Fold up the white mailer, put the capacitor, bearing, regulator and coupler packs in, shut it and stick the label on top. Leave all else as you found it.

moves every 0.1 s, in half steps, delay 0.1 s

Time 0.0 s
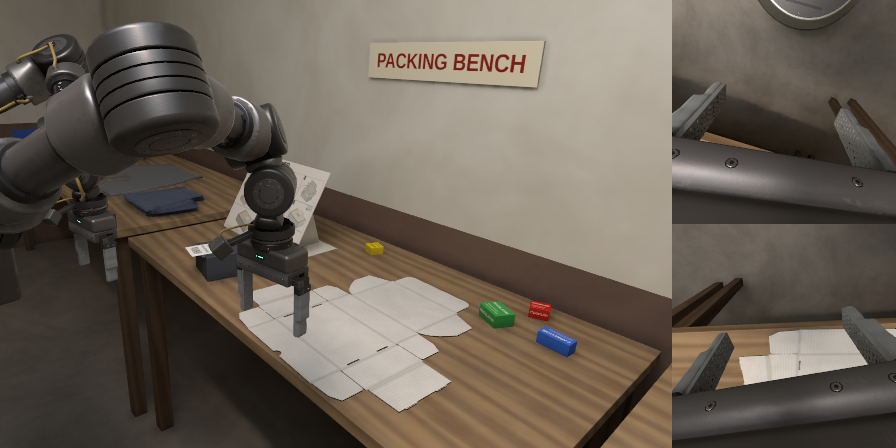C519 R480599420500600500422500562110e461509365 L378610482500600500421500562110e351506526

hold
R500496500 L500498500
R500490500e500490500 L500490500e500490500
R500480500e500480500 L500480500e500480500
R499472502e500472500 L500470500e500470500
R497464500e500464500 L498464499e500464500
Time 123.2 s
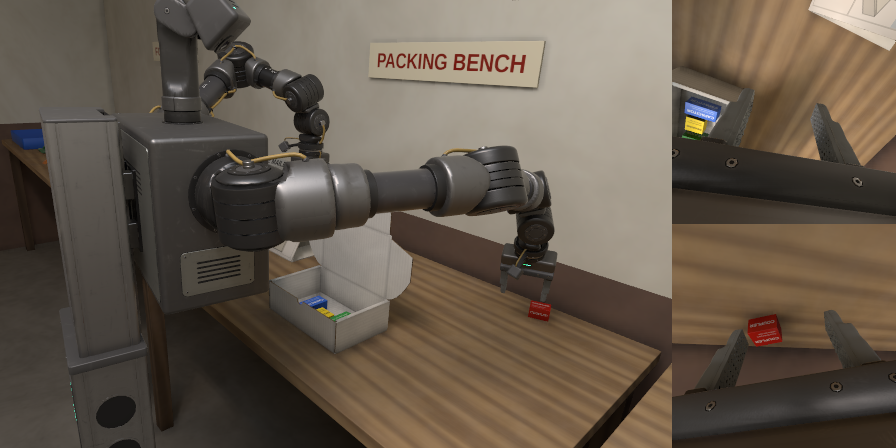C519 R616625508516593534410500543078e565543439 L485592573499600499563501578059e431503597

hold
hold
B502500500
B510500500
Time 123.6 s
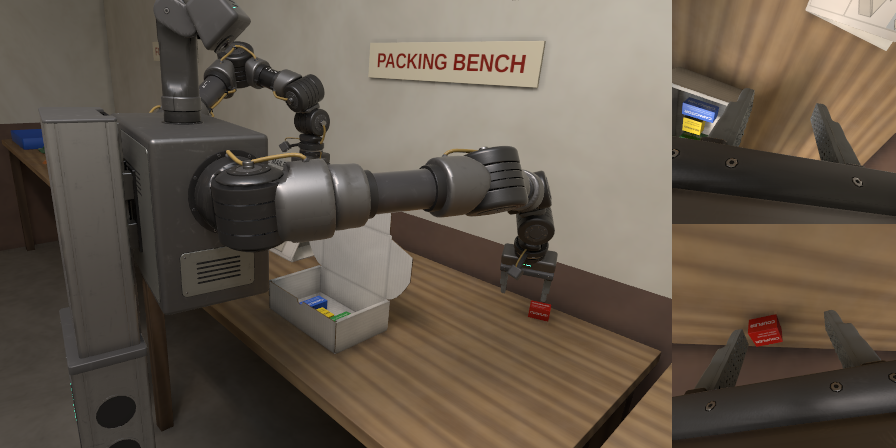C519 R616625507516593534410500543078e565543439 L485592573500600500563500578059e431503597

B524500500
B538500500
B544500500
L508506503 B540500500
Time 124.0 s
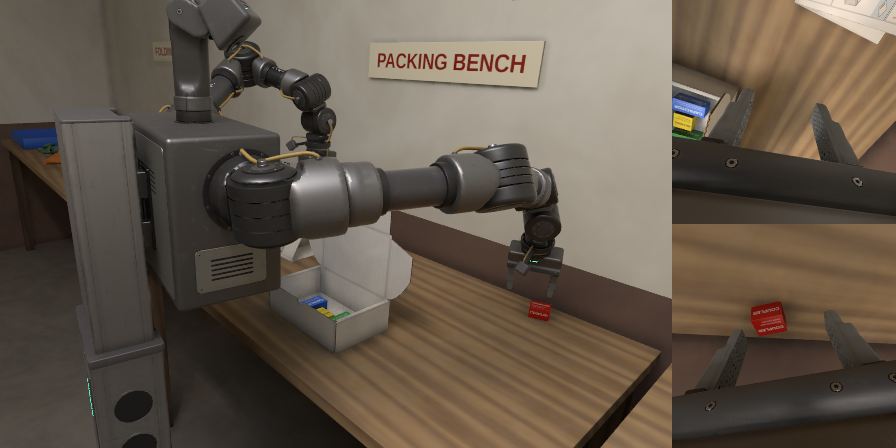C519 R623624512516593534410500543078e573543444 L492591577500600500563499578059e439503602

B527500500
hold
L485492491
hold
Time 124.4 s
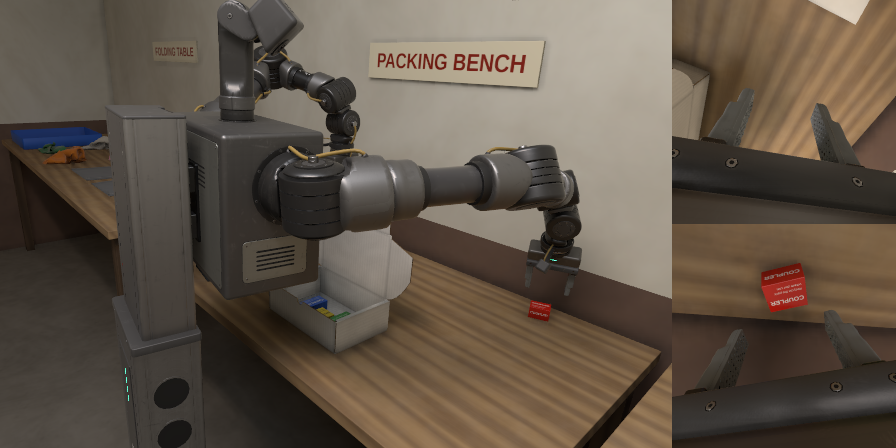C519 R636627520515593533409500543078e583543450 L505593586499600499563501578059e449503608

hold
hold
hold
hold
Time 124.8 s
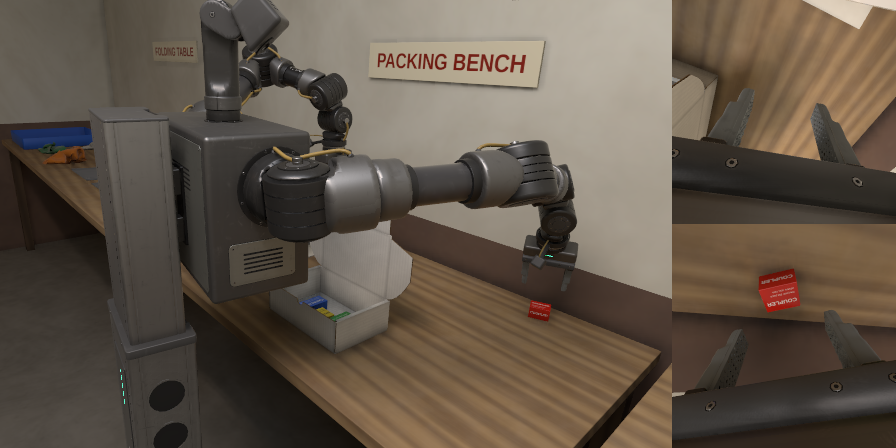C519 R633625518516593534410500543078e582543450 L501591584500600500563500578059e449503608

hold
L492494494501498498500
hold
L502502501500500500500
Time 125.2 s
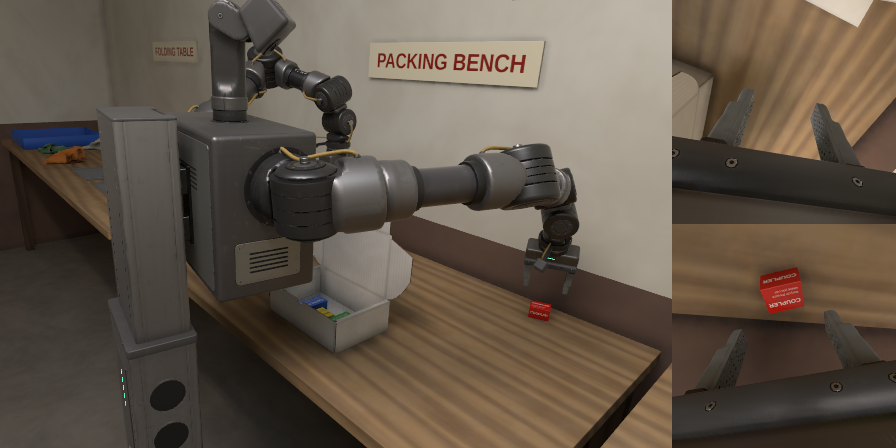C519 R633625519516593534410500543078e582543450 L502591584500600500562500578059e449503608

R505508504
R500512503
R498522503
R499534507
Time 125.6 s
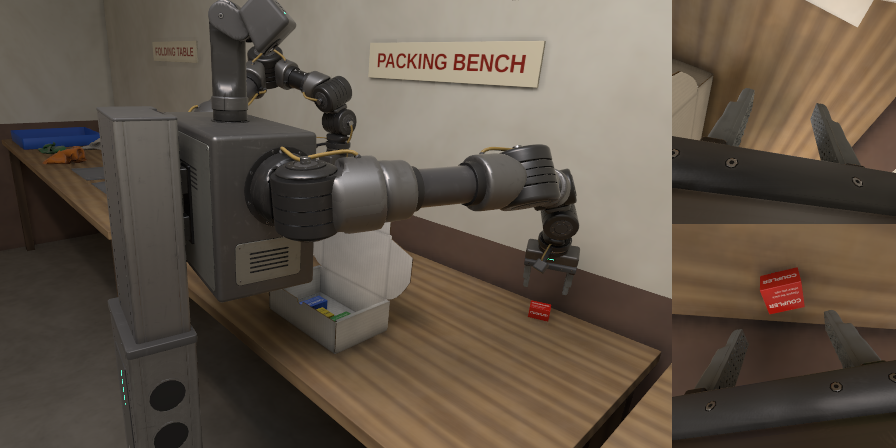C519 R634627519516593534410500543078e582544451 L503592584500600500562500578059e449503608

R503548510
R504560511 L502500501
R504558511
R503552510
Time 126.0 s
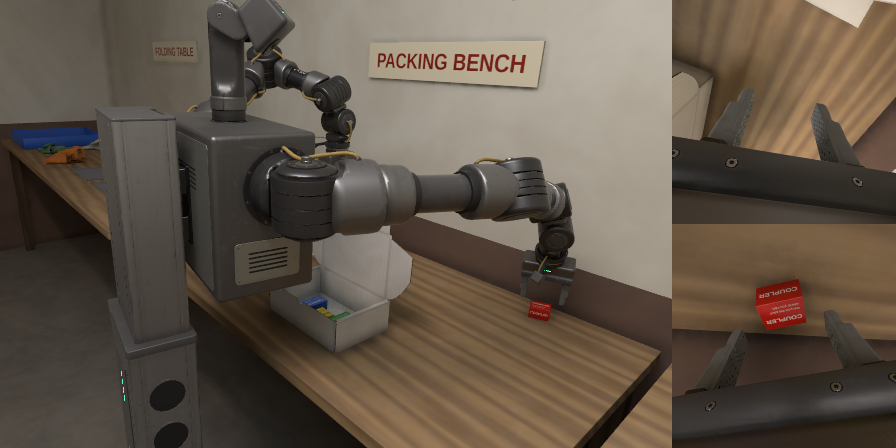C519 R634636521516593534410500543078e581551455 L502592584500600500562500578059e449503608

R502536507
R500526503
R500512503
hold
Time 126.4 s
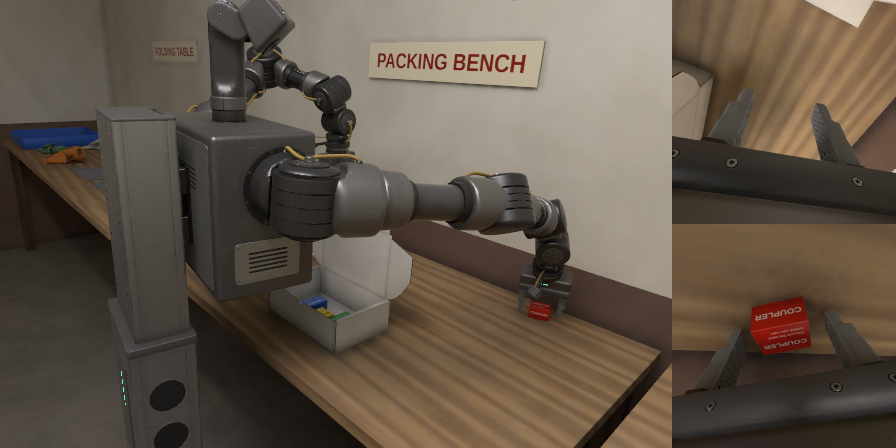C519 R635644522516593534409500542078e578558459 L502592584500600500562500578059e449503608

hold
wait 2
R500500500500498500465
hold
R500500500500500500500
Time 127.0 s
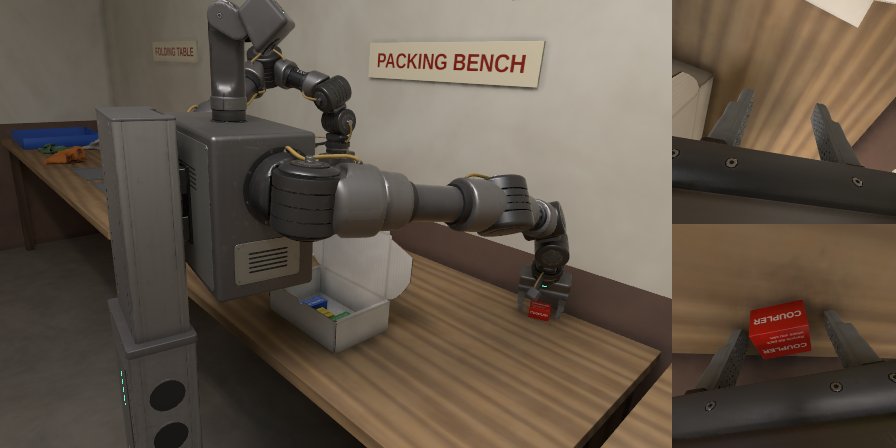C519 R635645522516593534409500542078e578559460 L502592584500600500562500578059e449503608

hold
hold
hold
R500496500
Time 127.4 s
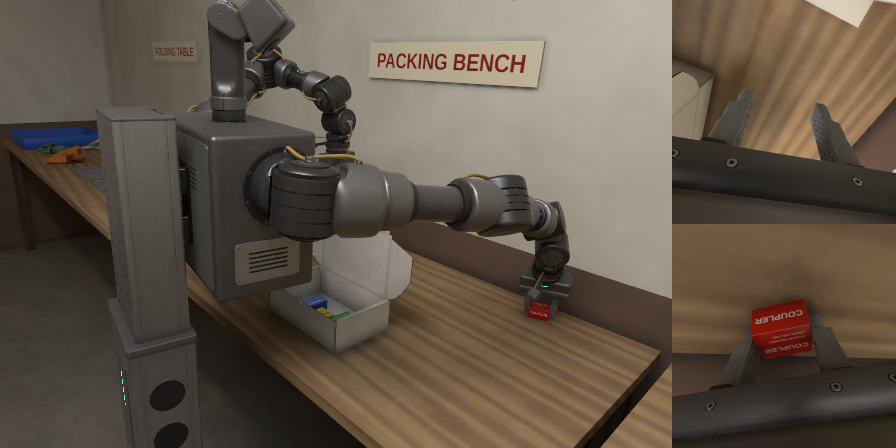C519 R635645522516593534409500542047e578559460 L502592584500600500562500578059e449503608

R500484497
R499468494
R496444492
R495434494
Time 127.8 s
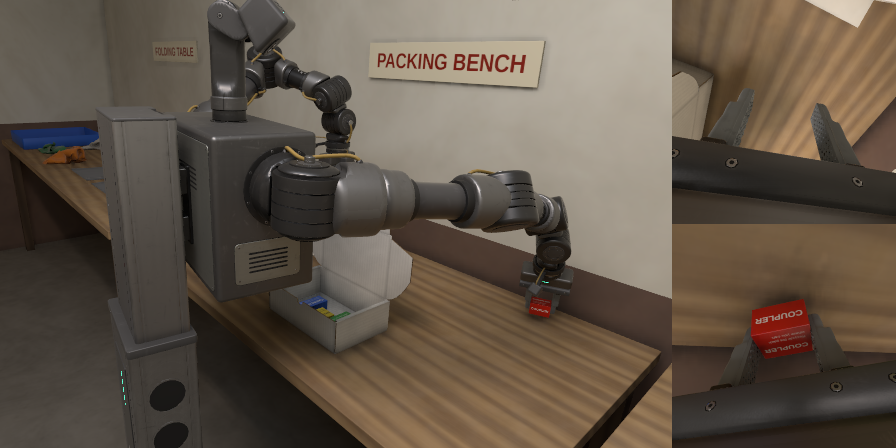C519 R635640522516593534409500542047e579556458 L503592584500600500562500578059e449503608

R496442492
R496464495
R498482499
R500496500
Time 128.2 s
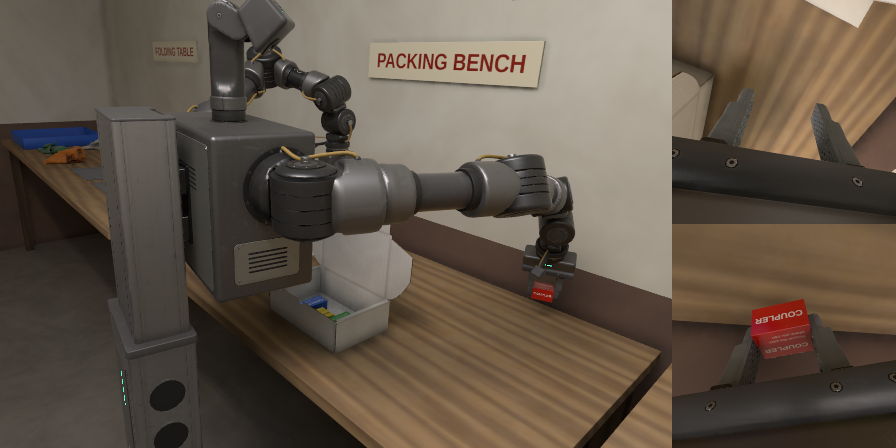C519 R634630521516593534409500542047e581548453 L502592584500600500562500578059e449503608

hold
hold
hold
B496500500
B485500500
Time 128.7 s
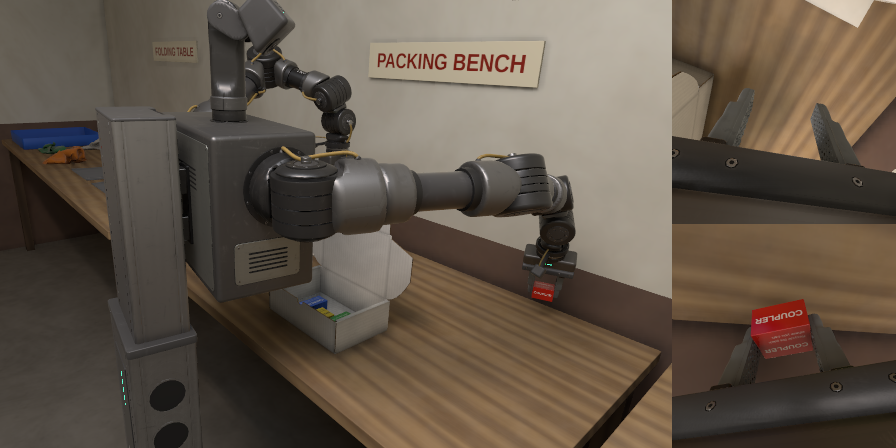C519 R634630521516593534409500542047e581547453 L502592584500600500562500578059e449503608

B470500500
B458500500
B448500500
B442500500
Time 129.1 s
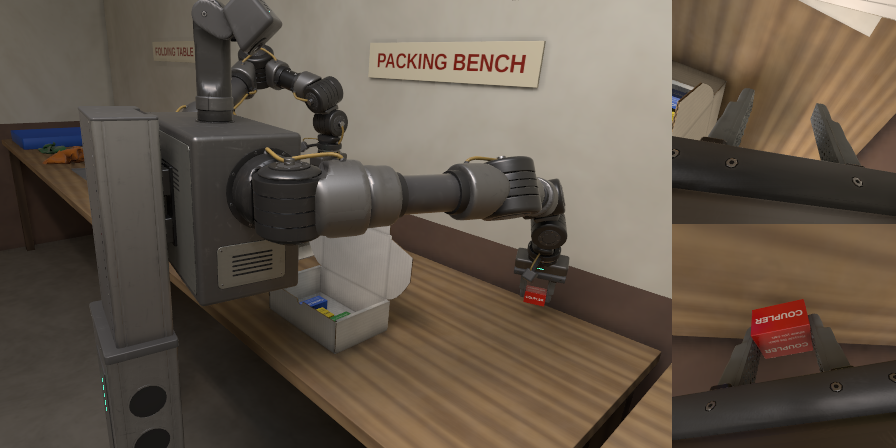C519 R625631515515593533409500542047e572547447 L494592579499600500562501578059e439503602

B439500500
B440500500
B445500500
B453500500
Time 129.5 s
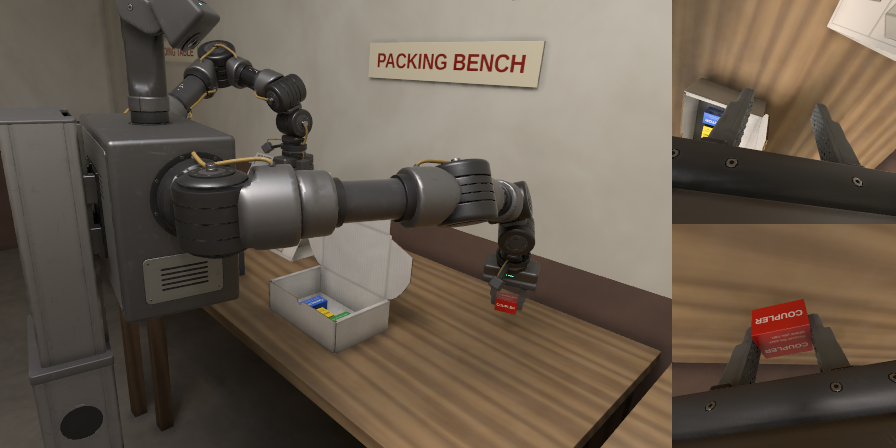C519 R603630501516593534409500542047e550548433 L471592564500600500562500578059e418503588

B463500500
B476500500
B490500500
hold
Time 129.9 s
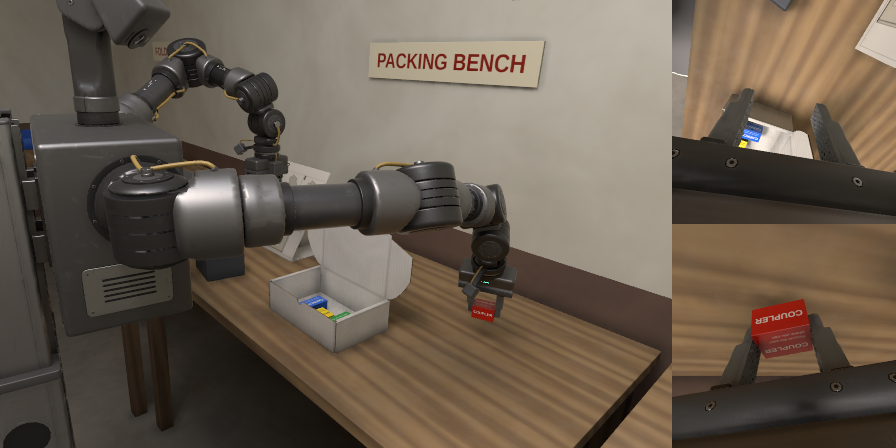C519 R588629491516593534409500542047e537548424 L457591555500600501562499578059e404503579

hold
hold
hold
hold
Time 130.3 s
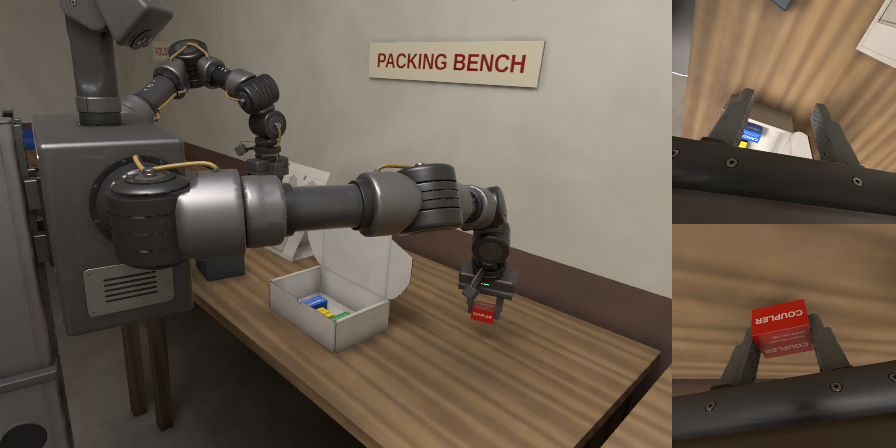C519 R589630492516593534409500542047e536548424 L458592555500600500562500578059e404503579

hold
hold
R488498493500496500500
R469490481500492500500
